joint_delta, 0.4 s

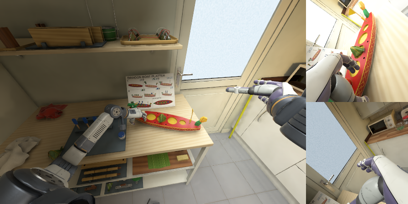R joints 90 48 -69 137 -149 91 -27, 539 -111 489, 70 63 -33, 67 -75 1, 96, tips 15 -12 123, 21 106 124, 4 106 125, -13 107 122, -28 104 102. L joints 10 39 -1 101 59 -62 -42, 564 332 100, 29 4 -96, -71 68 -19, 63, tips 15 -8 124, 23 -86 125, 7 -86 125, -10 -40 66, -21 -39 60. Torso joints 808. Base. Head 24 38. Camera 129 35 673, 72 32 -62, 40 -91 0

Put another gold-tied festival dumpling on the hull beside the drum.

R500499500500500501500500 L303547664575566525455501t500500500i500500500m500500500r500500499l500500500 B500500500
